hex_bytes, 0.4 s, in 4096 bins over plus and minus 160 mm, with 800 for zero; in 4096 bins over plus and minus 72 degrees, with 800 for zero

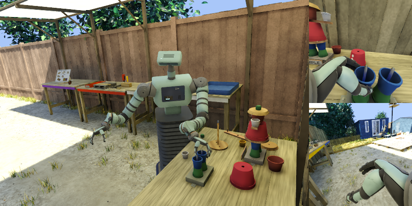R -423 586 1212, 16 60 -78, -98 1 -19, 65, tips 12 0 104, 18 78 106, 3 78 105. L 216 616 1000, -19 63 -75, -97 0 24, 43, tips 13 -8 105, 17 -65 105, 3 -64 105. Base. Camera 728, -2 28 96, 100 8 0

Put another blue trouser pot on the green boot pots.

80080080080080080030380080080080080080080080080080680380180080080061A7FE8678078027B18038007BA807800800800
